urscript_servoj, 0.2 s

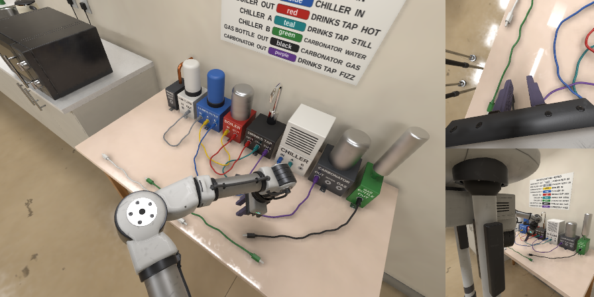R joints -72 104 99 110 -90 -99 -159, 641 224 131, -22 35 -91, 84 55 1, 28. Torso joints 672. Base. Camera 327 108 829, 55 35 -76, 57 -82 3
servoj([-1.2507, 1.8067, 1.7366, 1.9129, -1.5793, -1.7361, -2.7818])
rq_move(191)
set_torso([0.672])
set_base([0.000, 0.000, 0.0000])

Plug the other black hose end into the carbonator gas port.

servoj([-1.2519, 1.8062, 1.7368, 1.9119, -1.5791, -1.7354, -2.7798])
set_base([-0.004, -0.031, 0.0016])
